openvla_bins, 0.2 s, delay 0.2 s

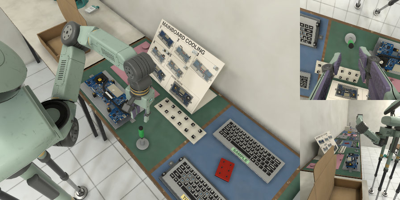R -34 55 853, -1 61 79, -83 -44 33, 36. Base. Camera 974, 0 -59 -81

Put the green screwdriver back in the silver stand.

done
